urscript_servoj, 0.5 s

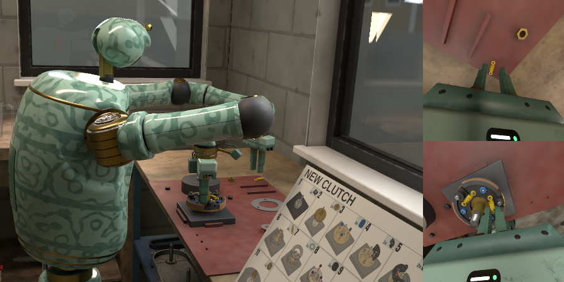R joints 118 28 -107 129 -110 87 82, 358 -82 70, 0 0 -100, -15 -99 0, 9. L joints 106 24 -105 58 130 -98 82, 643 215 54, 0 0 -100, -34 94 0, 26. Torso joints 254. Base. Camera -57 -1375 571, 31 92 -24, 95 -30 5
servoj([2.0584, 0.4803, -1.8709, 2.2563, -1.9166, 1.5236, 1.4272]) # right
rq_move(234) # right
servoj([1.8540, 0.4234, -1.8293, 1.0170, 2.2759, -1.7101, 1.4365]) # left
rq_move(195) # left
set_torso([0.254])
set_base([0.000, 0.000, 0.0000])

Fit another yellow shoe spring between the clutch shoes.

servoj([2.0721, 0.4807, -1.8572, 2.2566, -1.8985, 1.5349, 1.4200]) # right
rq_move(199) # right
servoj([1.7980, 0.4170, -1.8273, 1.0059, 2.2217, -1.6520, 1.4125]) # left
set_base([0.000, 0.000, -0.0004])
